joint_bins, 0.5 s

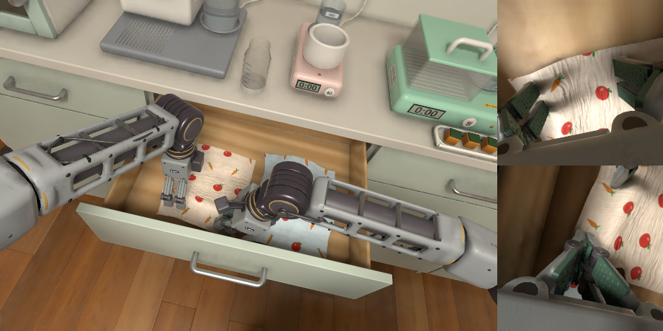R joints 73 -9 -89 74 -106 66 -7, 447 319 709, 1 40 -92, 100 -1 1, 0. L joints 104 70 -123 97 93 -72 -65, 532 448 687, -5 0 -100, 100 1 -5, 105. Torso joints 165. Camera 188 304 1354, 55 -1 -83, 18 -98 13

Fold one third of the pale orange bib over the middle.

129 128 129 129 128 129 129 0 129 129 129 129 128 127 129 237 128
